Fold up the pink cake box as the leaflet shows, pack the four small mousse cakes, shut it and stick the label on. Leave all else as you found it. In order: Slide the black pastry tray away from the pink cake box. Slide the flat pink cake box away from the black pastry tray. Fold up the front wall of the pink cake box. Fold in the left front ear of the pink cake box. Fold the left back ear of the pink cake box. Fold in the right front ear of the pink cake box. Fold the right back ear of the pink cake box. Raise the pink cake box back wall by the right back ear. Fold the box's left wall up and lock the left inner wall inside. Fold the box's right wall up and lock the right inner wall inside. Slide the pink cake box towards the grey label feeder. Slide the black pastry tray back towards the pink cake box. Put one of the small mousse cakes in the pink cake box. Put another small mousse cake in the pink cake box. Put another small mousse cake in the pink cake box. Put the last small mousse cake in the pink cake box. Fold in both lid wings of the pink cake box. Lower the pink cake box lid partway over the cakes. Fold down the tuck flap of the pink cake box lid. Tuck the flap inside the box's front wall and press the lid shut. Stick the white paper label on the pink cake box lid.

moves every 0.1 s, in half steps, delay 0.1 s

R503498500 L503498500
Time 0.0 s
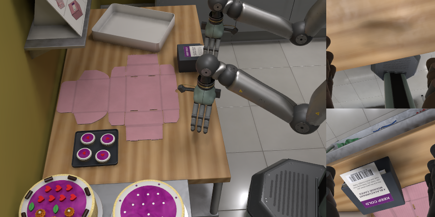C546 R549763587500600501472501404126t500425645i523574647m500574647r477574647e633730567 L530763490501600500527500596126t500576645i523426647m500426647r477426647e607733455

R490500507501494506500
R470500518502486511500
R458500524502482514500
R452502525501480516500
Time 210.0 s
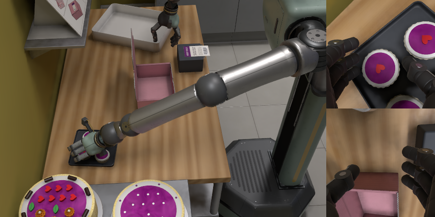C546 R497762603483599499598517503059t500461645i523537646m500537647r477538646e546664661 L418786470442575532568524569059t500540645i523463647m500463646r477463647e530694451

hold
hold
L504502498
L504500498
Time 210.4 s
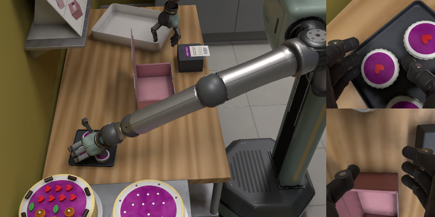C546 R497761603483599499598517503059t500461645i523537646m500537647r477538646e546664660 L418786470442575532568524569058t500539645i523463647m500463646r477463647e530696452

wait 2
Lr500502501
Lt500496501
hold
Lr500503500
Lt500498500r500503500
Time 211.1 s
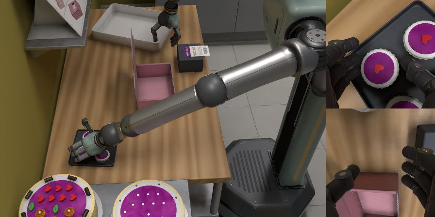C546 R497762603483599499598517503059t500461645i523537646m500537647r477538646e546664661 L418786470442575532568524569057t500537645i523463647m500463646r477464647e530695452

Lr500503500
Lr500503500
Lt500499500r500503500
Lr500503500
Lr500503500
Lr500503500
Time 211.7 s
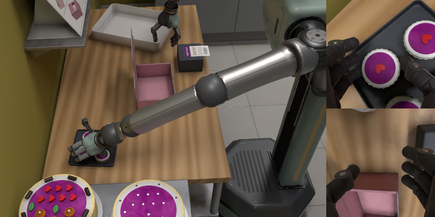C546 R497762603483599499598517503059t500461645i523537646m500537647r477538646e546664661 L418786470442575532568524569055t500536646i523463647m500463646r477469647e530695452

Lr500503500
L504496498r500503500
L504484498r500503500
L503466500
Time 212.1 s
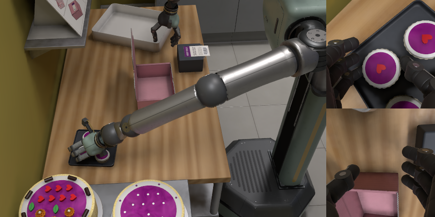C546 R497762603483599499598517503059t500461645i523537646m500537647r477538646e546664661 L418786470442575532568524569055t500536646i523463647m500463646r477471648e530695451

L503442500t500498500
L504430501t500497500
L503450500
L503482500
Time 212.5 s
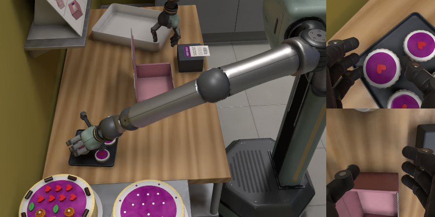C546 R497762603483599499598517503059t500461645i523537646m500537647r477538646e546664661 L418776469441574532568524569055t500535646i523463647m500463646r477471648e531686448

Lt500497500
hold
R503498500
hold
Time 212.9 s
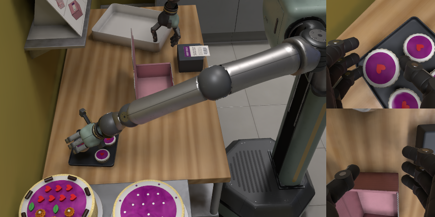C546 R496762603483599499598517503059t500461645i523537646m500537647r477538646e546664661 L418774469441575532568524569054t500534646i523463647m500463646r477471648e531684448

L504494501
hold
L503496500
hold
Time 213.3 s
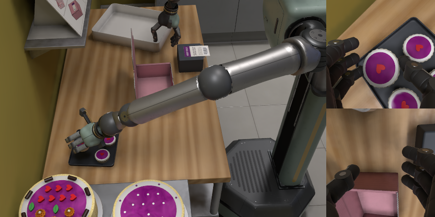C546 R497761603483599499598517503059t500461645i523537646m500537647r477538646e546664661 L418774469441575532568524569053t500534646i523463647m500463646r477471648e531684448

hold
L536486511500496500500
L572476523500492500500
L593468528500492500500
L599470530500492500500
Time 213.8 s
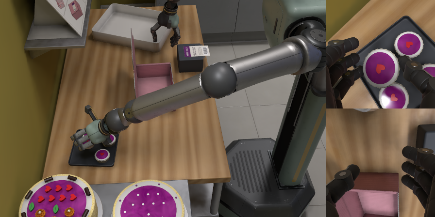C546 R496762603483599499599517503059t500461645i523537646m500537647r477538646e546664661 L425771472440575530566524571053t500534646i523463647m500463646r477471648e534676442

L600472533500490500500e546462447
L600472533501490498500e549482442
L600470536501490498500e548494444
L600468536500490500500e547508445
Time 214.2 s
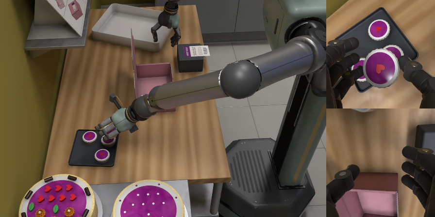C546 R497762603483599499598517503059t500461645i523537646m500537647r477538646e546664661 L446765478438574525560524576053t500534646i523463647m500463646r477471648e545666429

L600470533500490500500e542510456
L600470533501490498500e535502469
L593472538501492498500e521506481
L585476542498492499500e506500495
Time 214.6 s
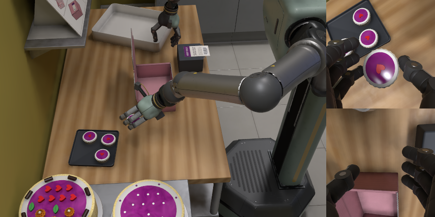C546 R497761603483599499598517503059t500461645i523537646m500537647r477538646e546664661 L468758485436574520554524581053t500533646i523463647m500463646r477471648e555666419

L571482549498490499500e480488520
L554488559500490500500e459478542
L536496570500490500500e439476567
L517504579500490500500e425478589
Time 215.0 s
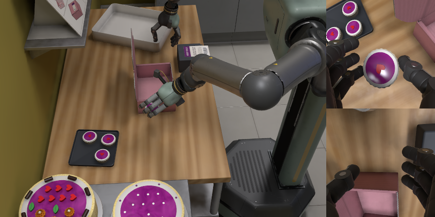C546 R497761603483599499598517503059t500461645i523537646m500537647r477538646e546664660 L483754496435574516548524584053t500533646i523463647m500463646r477471648e553664421

L502510586500490500500
L492512593500490500500
L488514595498490499500
L487516597500490500500
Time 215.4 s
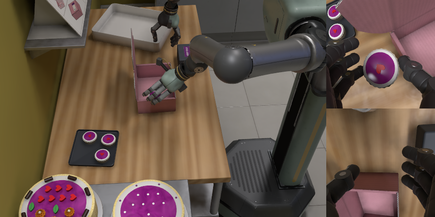C546 R497762603483599499598517503059t500461645i523537646m500537647r477538646e546664660 L484756514434574511541524588053t500533646i523463647m500463646r477471648e537661443

L487516597500490500500
L485516593500490500500e468516615
L485516595502490501500
L486514594502490501500
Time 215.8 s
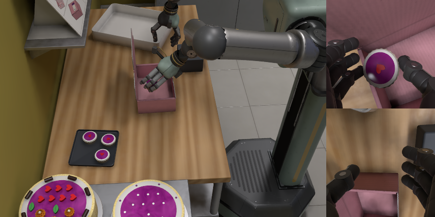C546 R497762603483599499598517503059t500461645i523537646m500537647r477538646e546664660 L480760535434575505535524590053t500533646i523463647m500463646r477471648e527664470

L485514593500492500500
L486516591500492500500
L491512570500492500500
hold
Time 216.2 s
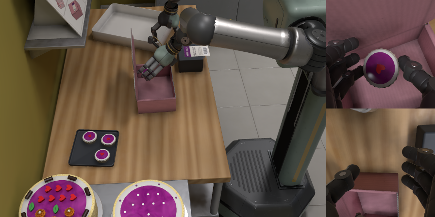C546 R497762603483599499598517503059t500461645i523537646m500537647r477538646e546664660 L477764556434575501529524593053t500533646i523463647m500463646r477471648e525670494

L502496501
L502496494502502501500
hold
hold
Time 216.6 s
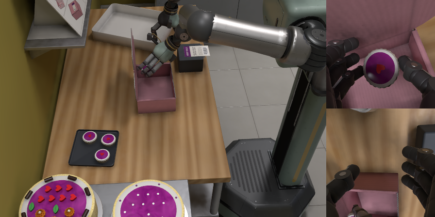C546 R497761603483599499598517503059t500461645i523537646m500537647r477538646e546664660 L476765560434575500527524593053t500533646i523463647m500463646r477471648e525671498

L504514498
L504538495500498500500
L505552494
L504556495
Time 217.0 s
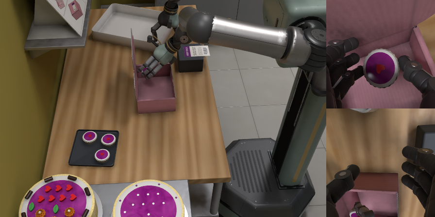C546 R497762603483599499598517503059t500461645i523537646m500537647r477538646e546664660 L476769560434575500527524593053t500533646i523463647m500463646r477471648e525674498

L502554497
L504548498
L504540498
L504534498
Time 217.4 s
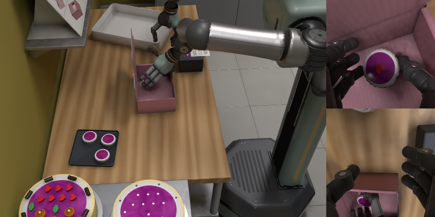C546 R497762603483599499598517503059t500461645i523537646m500537647r477538646e546664660 L477780559434575499526524593053t500533646i523463647m500463646r477471648e525682500

L501520498
hold
hold
hold
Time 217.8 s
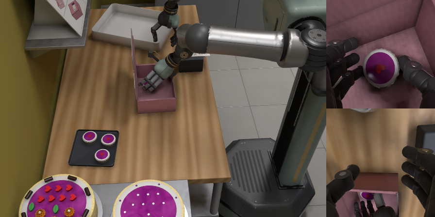C546 R497762603483599499598517503059t500461645i523537646m500537647r477538646e546664660 L477786559434575499526524593053t500533646i523463647m500463646r477471648e525685501

hold
hold
L502498497
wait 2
L501498498t500502500r500497500
Lt500506500r500496500
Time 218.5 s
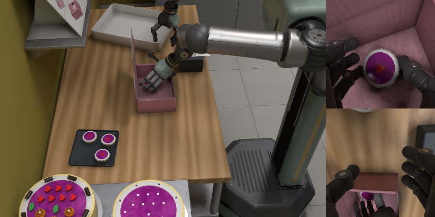C546 R497762603483599499598517503059t500461645i523537646m500537647r477538646e546664660 L477786559434575500526524593053t500533646i523463647m500463646r477471648e525685501

Lt500507501r500496501
Lt500505500r500496500
Lt500503499r500498499
Lr500498499
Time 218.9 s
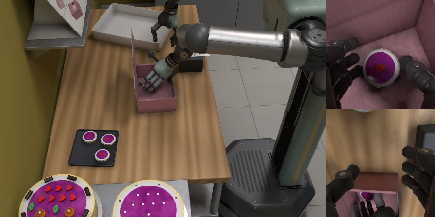C546 R497762603483599499598517503059t500461645i523537646m500537647r477538646e546664660 L476786559434575500526524593058t500538646i523463647m500463646r477468648e525685501

Lt500500499
Lr500498499
hold
Lr500498500
Lr500497500
Lr500498500
hold
L501496498
L501480498
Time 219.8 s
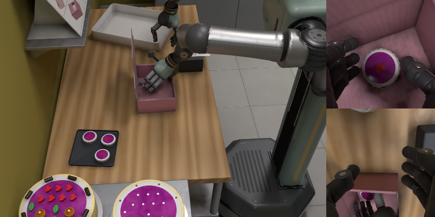C546 R497762603483599499598517503059t500461645i523537646m500537647r477538646e546664660 L477786559434575500526524593059t500539645i523463647m500463646r477463647e525685501

L502460497
L504444498
L503432500
L501426498
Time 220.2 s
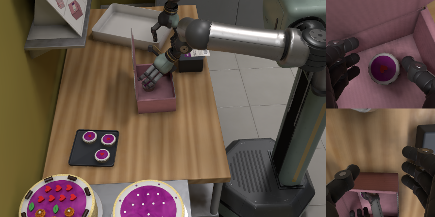C546 R497762603483599499598517503059t500461645i523537646m500537647r477538646e546664660 L477777559434575500527524593059t500539645i523463647m500463646r477462647e525680499

L503426490
L510446453500496500500
L517468411500492500500
L518480390500492500500
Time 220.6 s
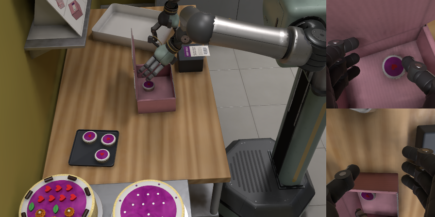C546 R497762603483599499598517503059t500461645i523537646m500537647r477538646e546664660 L478764553434575498525524594059t500539645i523463647m500463646r477462647e525671494

L521482386500492500500
L521480389500492500500
L520482394500492497500e517474416
L520480394500490497500
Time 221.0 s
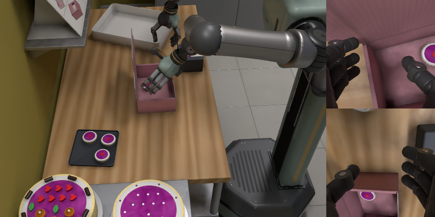C546 R497762603483599499598517503059t500461645i523537646m500537647r477538646e546664660 L482760528434575495519524595059t500539645i523463647m500463646r477462647e526665474

L521480392501490498500
L521482389500492500500
L517482391498492499500
L511482399500492497500
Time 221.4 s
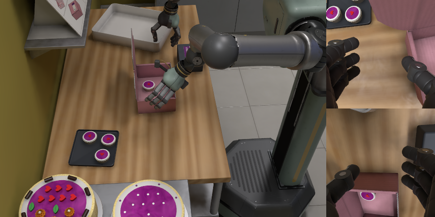C546 R497762603483599499598517503059t500461645i523537646m500537647r477538646e546664661 L486756505435575491514523596059t500539645i523463647m500463646r477462647e532660453

L501484407500492497500
L482488420500492500500
L458490435500490500500e529506457
L435492450498490499500e513502482
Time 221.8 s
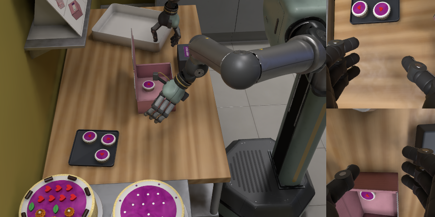C546 R497761603483599499598517503059t500461645i523537646m500537647r477538646e546664661 L483753485437576487508523597059t500539645i523463647m500463646r477462647e543661434

L417494465498492499500e496506502
L403498474500492500500e483512517
L397500482500492500500
L398506490500492500500
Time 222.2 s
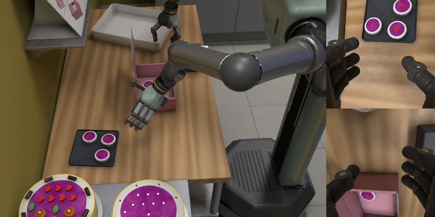C546 R497761603483599499598517503059t500461645i523537646m500537647r477538646e546664660 L467753478438577483502523597059t500539645i523463647m500463646r477462647e543662433

L401514497500492500500
L406528506500492500500
L411538517500492500500
L416548528502492501500
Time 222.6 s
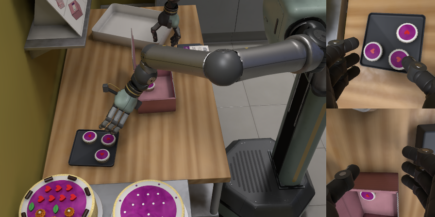C546 R497761603483599499598517503059t500461645i523537646m500537647r477538646e546664661 L442758478441578479496523597059t500539645i523463647m500463646r477462647e535667444

L421556534502494501500
L425560535500494500500
L433556535500494500500
L454538529500494503500
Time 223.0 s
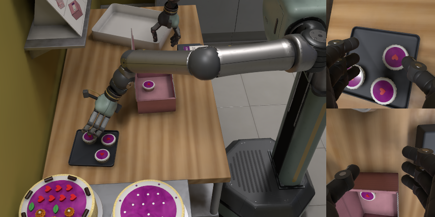C546 R497762603483599499598517503059t500461645i523537646m500537647r477538646e546664661 L424770484443578476491523597059t500539645i523463647m500463646r477462647e525680464

L482516514
hold
L507498497500500500500
hold
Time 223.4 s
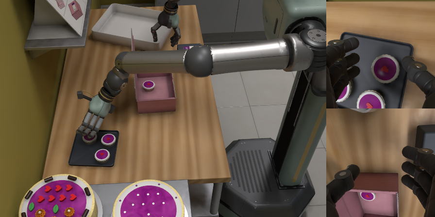C546 R497762603483599499598517503059t500461645i523537646m500537647r477538646e546664661 L419774487442578475489523597059t500539645i523463647m500463646r477462647e523687475

hold
L504516501500498500500
L506538502500494500500
L506546502500494500500
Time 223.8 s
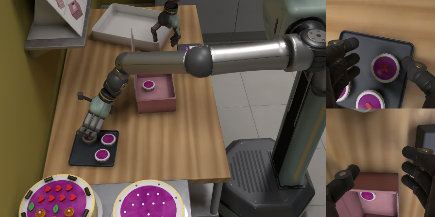C546 R497762603483599499598517503059t500461645i523537646m500537647r477538646e546664661 L420776487443578474487523596059t500539645i523463647m500463646r477462647e523688476

L506536499
L504526498
L504524498
L505518496
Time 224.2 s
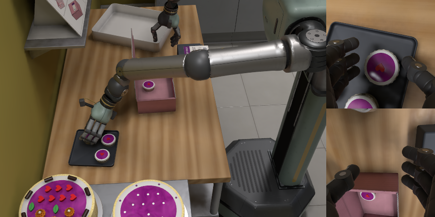C546 R497762603483599499598517503059t500461645i523537646m500537647r477538646e546664661 L420784487444578473486523596059t500539645i523463647m500463646r477462647e524695480

L505506494
L506504492
L507504490t500501500
L509504491
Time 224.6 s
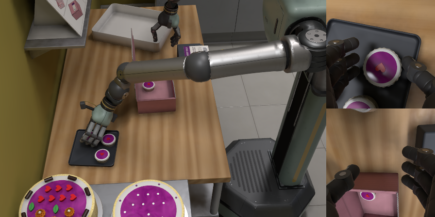C546 R497762603483599499598517503059t500461645i523537646m500537647r477538646e546664661 L420786486443578473486523596058t500539645i523463647m500463646r477462647e524697480

L507504493500498500500t500501500
hold
hold
L504500495
L504496495t500500501
